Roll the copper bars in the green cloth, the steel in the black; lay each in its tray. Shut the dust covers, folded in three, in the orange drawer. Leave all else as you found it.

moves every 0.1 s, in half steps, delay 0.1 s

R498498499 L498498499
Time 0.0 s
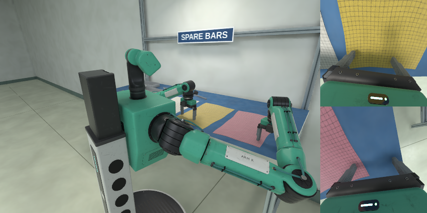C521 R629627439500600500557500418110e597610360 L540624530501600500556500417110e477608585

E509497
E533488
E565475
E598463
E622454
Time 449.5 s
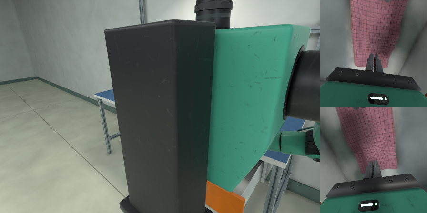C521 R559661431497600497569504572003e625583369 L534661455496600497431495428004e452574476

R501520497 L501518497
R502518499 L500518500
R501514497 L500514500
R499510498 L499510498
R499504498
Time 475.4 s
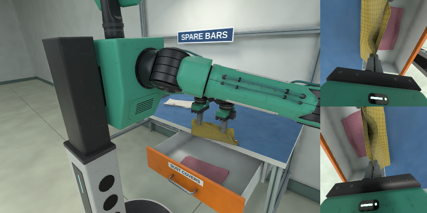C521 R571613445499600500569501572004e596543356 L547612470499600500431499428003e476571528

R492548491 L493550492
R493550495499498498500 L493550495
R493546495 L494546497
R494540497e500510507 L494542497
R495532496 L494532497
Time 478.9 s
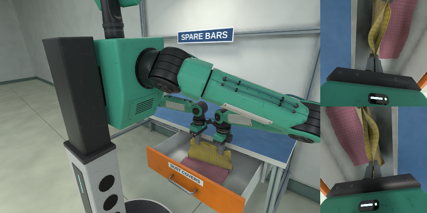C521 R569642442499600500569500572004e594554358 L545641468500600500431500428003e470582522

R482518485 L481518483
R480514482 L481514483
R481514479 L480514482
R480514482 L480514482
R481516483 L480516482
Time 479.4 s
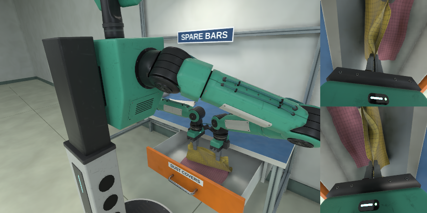C521 R564647437500600500569500572004e592556356 L541646463500600500431500428003e468585520

R481516483 L481516483e497506495
R481516483 L481516483
R481518483 L481516483
R481518483 L481520483
R483518482 L482520485
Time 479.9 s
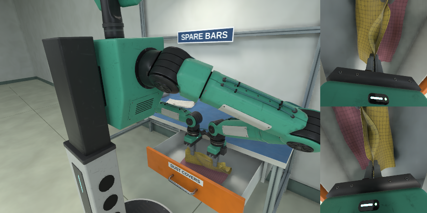C521 R559652433500600500569500572004e591558354 L536652458500600500431500428003e466588518

R484520484 L484520484
R485520486 L484520484
R486518487 L485518486
R486518487 L487516489
R487516489 L488514491
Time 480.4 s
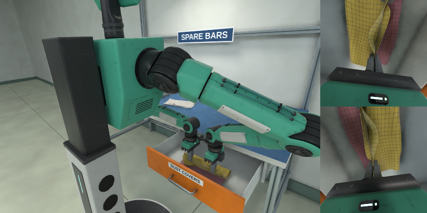C521 R556658429500600500569500572004e589560353 L532657454500600500431500428003e464591516

R489510493 L489512493
R494504497
L497500499
hold
hold
R496500498 L497500499
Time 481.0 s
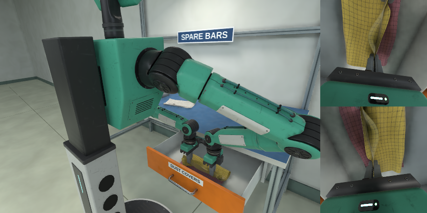C521 R555660428500600500569500572004e588561353 L531659453500600500431500428003e463592515

R495504496502500499500 L496504498
R495506496 L495506496502498499500
R495506496501500497500 L494506494
R493506495502500496500 L493508495501500497500
R493506495 L493508495501500497500
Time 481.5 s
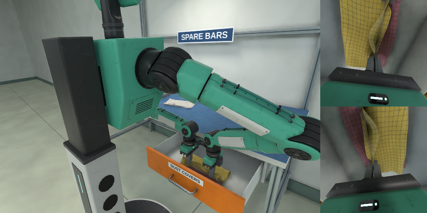C521 R554662427501600501569498572004e588562352 L530661452501600501431502427003e463593514

R495508496502498499500 L494508497502500499500
R495508496 L495508496502500499500
R496508498502500499500 L496508498
R497508499 L496508500502500499500
R497508499 L496508500
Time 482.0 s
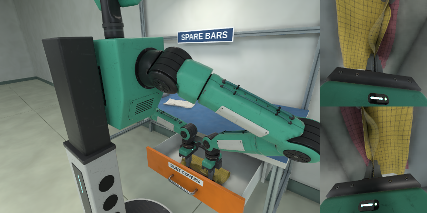C521 R553664426502600503569497572004e587563352 L529664451502600502431503427003e462594513

R497510499e502502508 L497510499
R497510499 L499510498
R497508499 L497510499
R497498499 L498498501
hold
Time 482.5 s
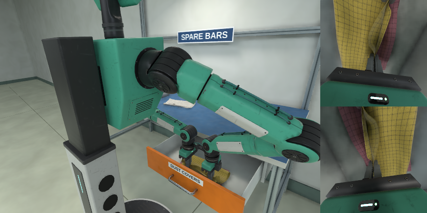C521 R552666426502600503569496572004e587564353 L529665451502600503431503428003e462594513

R500498500
hold
L497498499
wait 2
R496498498 L496500498
R493498495499500498508 L493500495500500500514
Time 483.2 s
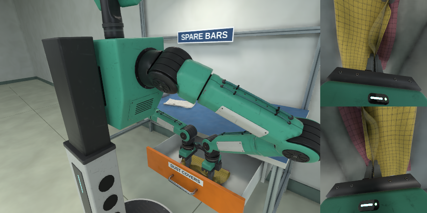C521 R553666426502600503569497572004e587564352 L529665451502600503431503427003e462595513

R492498493 L492500493499500498508
R492498493500500500507 L492498493
R493500492 L492498493500500500500
R492500493500500500508 L492500493500500500515
R493498495 L492500493500500500500
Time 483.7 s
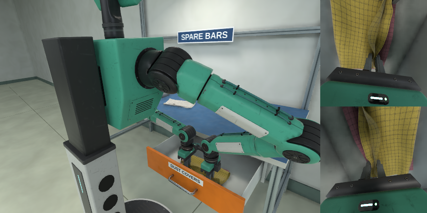C521 R551666424502600502569497572026e587564351 L528665449502600502431503427023e461595512

R493498495500500500507 L492498493500500500510
R492498493 L492498493
R492498493500500500508 L492498493500500500508
R492498493 L493498495
R492498493500500500507 L494498494500500500507
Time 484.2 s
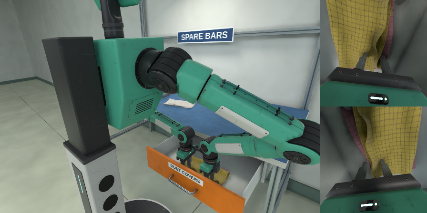C521 R549666422502600502569497572041e586564350 L526665447502600502431503427041e461596512

R493498495 L493498495
R493500495500500500508 L493498495500500500508
hold
R497498499
hold
hold
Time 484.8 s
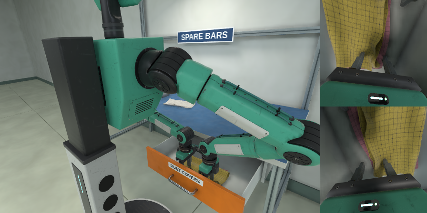C521 R548666421502600502569497572056e586564350 L525665446502600502431503427056e460596511

R498490501 L498490501
R501482502 L498482501
R501476502 L501476502
R501472502 L501472502
R502468503 L502468503
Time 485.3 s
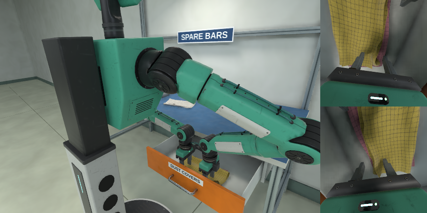C521 R549661421502600503569497572056e587561349 L525661447502600502431503427056e461595513

R502466508 L503468505
R508472514 L510474513
R516480516 L517482520
R518488519 L519488521
R518492522 L518492519
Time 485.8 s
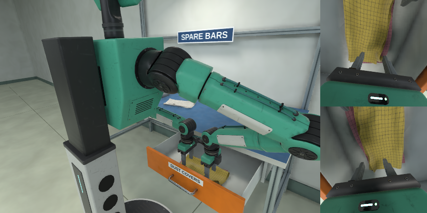C521 R552655425502600502569497572056e588559349 L529655451502600502431503427056e463593515

R516494519 L515494517
R510496513 L511494512
R503496505
L498498501
hold
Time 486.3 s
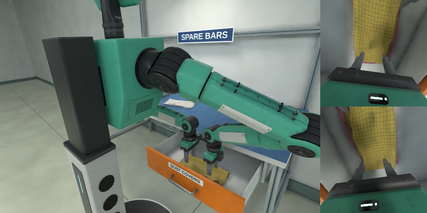C521 R555655428502600502569497572056e589559351 L532654454502600502431503427056e464591516

hold
R502500503500500500488 L501500502498500501488
R507500508498500501470 L503500505497500502470
R510500513495500503500 L507500508498500504500
R511500515496500505478 L509502511496500505478
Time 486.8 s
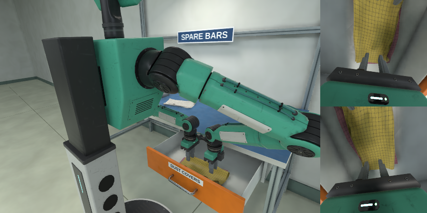C521 R557655430501600501569499572026e589559353 L533654455500600501431501427026e464591516

R511502515494500506500 L509504511493500504500
R511506512494500506500 L507508512495500503500
R508512509 L504514507498500504500
R502520503 L501518502
R497524499 L499522498
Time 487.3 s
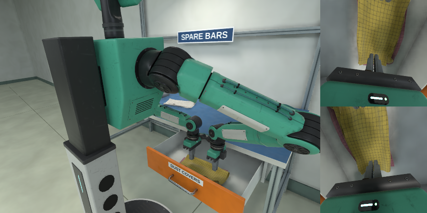C521 R559658433497600497569504573004e590561356 L535658457497600497431495428003e464591516

R497522499e500508512 L497524499
R498520501 L498522501
R500520500 L498520501
R497516499 L498516501e503498498
R497510499 L497510499
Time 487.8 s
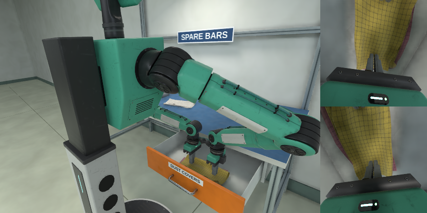C521 R559664433497600497569504573004e589563358 L535664457497600497431496428003e464592514

R498506501
L497500499
R497498499
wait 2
L498500501
R498500501 L498502501
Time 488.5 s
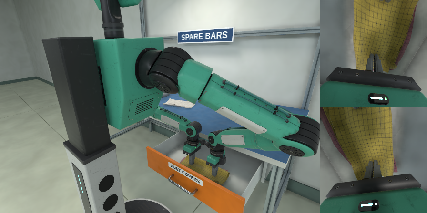C521 R559665432497600497569504572004e589564358 L535665457497600497431496428003e464592514

L497502499
R497502499 L499502498
hold
R498502501 L497502499
L497502499
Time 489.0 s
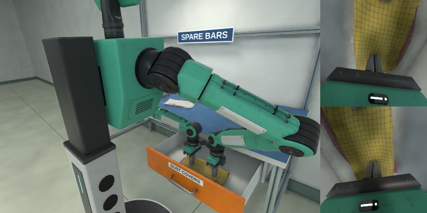C521 R559666432497600497569504572004e589564359 L535666457497600497431496428003e464593513

R497500499 L497502499
R495500496 L495502496
R494502494500500500508 L493502495500500500509
R492500493 L492500493
R492500493499500498509 L492502493500500500508
